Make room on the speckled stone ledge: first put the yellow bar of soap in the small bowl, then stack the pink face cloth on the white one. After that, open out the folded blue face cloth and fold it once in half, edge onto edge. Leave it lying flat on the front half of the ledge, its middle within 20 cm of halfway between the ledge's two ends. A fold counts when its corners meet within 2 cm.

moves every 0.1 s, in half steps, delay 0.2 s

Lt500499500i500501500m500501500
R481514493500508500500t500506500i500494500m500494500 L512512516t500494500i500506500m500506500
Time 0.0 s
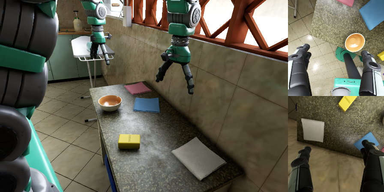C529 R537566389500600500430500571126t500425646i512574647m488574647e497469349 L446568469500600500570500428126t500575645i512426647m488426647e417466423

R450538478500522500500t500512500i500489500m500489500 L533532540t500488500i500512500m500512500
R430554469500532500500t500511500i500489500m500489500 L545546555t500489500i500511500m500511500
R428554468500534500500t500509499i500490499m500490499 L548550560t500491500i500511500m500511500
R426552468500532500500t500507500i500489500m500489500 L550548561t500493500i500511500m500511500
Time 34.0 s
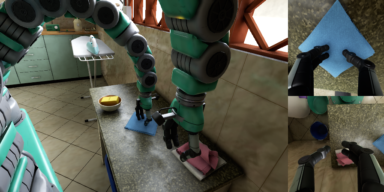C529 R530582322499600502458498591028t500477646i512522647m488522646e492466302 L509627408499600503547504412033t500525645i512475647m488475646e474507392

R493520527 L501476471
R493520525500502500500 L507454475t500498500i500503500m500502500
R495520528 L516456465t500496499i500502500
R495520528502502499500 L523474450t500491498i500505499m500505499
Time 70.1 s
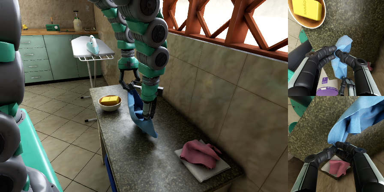C529 R512593374500600505535495594000t500494642i512506645m488506645e480475345 L491585420506599491599496516000t500506643i512494645m488493645e446477397

R478444480498536501500 L467456491503496503500
R475448479498536501500 L465460491501496502500
R470450480498536501500 L466460489501494502500
R468450479498538501500 L466460487503494503500
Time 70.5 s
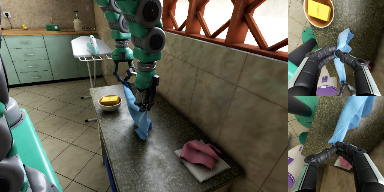C529 R508580370501600504559496581000t500494642i512506645m488506645e468468341 L484575419505600493598497520000t500506643i512494645m488493645e439470391

R464454478497538503500 L464462486503496505500
R462456478498536501500e437492489 L460464485501496504500
R459458477498536501500e433496488 L460464485501494502500
R458460479498536501500e437498489 L462464486503494503500
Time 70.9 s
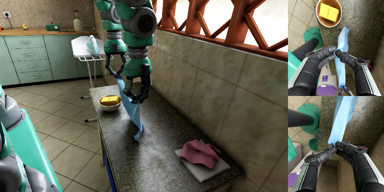C529 R501569365501600503579497561000t500494642i512506645m488506645e455464337 L476567416503600496597498523000t500506643i512494645m488493645e432465384

R456462478499536504500e439500488 L461466483503496503500
R456462478499536502500e439502488 L459466483503496503500
R454462478497538503500 L459466483501494502500
R456460478497538503500 L459468483501494502500
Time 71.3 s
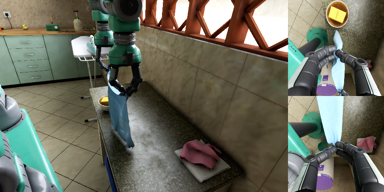C529 R492560361501600502593498537000t500494642i512506645m488506645e439463334 L468559413502600498596499527000t500506643i512494645m488493645e424461377

R456464478497536503500e451500483 L460468485503496503500
R471476484498524501500e473496487 L473478491
L491492496499498502500
hold
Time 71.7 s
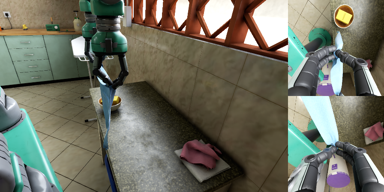C529 R482552356501600501600499510000t500494642i512506645m488506645e426464331 L459551409501600500595499531000t500506643i512494645m488493645e415457369

R502502501499500502500
R500500500
hold
hold
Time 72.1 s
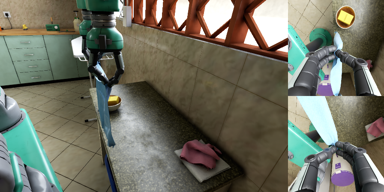C529 R481551355500600500600500506000t500494642i512506645m488506645e425464330 L457550409500600500595500532000t500506643i512494645m488493645e415457368

hold
hold
hold
hold
